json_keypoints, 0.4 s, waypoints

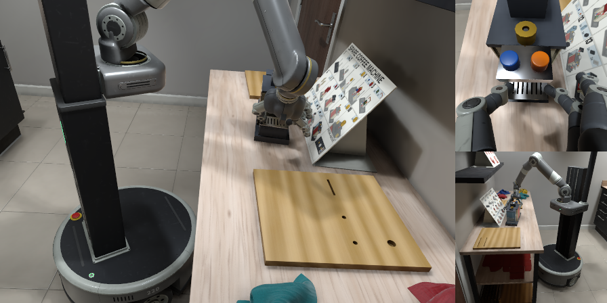R 424 -340 881, 39 51 -76, 78 -62 -1, 60, tips 0 -47 175, 30 95 176, 0 37 178, -30 95 177. Base. Camera -188 -994 1329, 46 69 -55, 86 -51 8
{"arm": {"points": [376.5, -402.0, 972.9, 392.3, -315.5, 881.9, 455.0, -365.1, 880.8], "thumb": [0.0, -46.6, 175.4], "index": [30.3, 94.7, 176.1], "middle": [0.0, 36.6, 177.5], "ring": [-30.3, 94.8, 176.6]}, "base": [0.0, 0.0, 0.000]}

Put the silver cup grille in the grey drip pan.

{"arm": {"points": [377.3, -395.6, 971.7, 399.0, -317.6, 877.3, 449.9, -358.1, 878.0], "thumb": [0.0, -33.6, 173.5], "index": [30.3, 95.2, 176.2], "middle": [0.0, 16.7, 172.3], "ring": [-30.3, 94.7, 176.6]}}
